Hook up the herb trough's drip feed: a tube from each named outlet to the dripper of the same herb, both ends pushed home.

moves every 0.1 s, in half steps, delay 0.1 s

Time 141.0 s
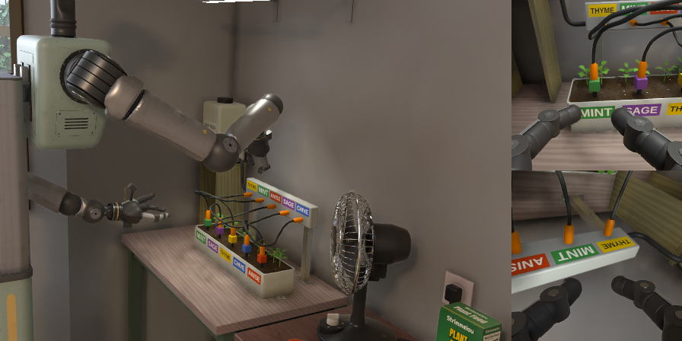C513 R505605727503579562435455561025t500478645i523603629m500520646r477602629e481574619 L431647722587511549547511413025t500522645i523402633m500479647r477398629e304599667

done
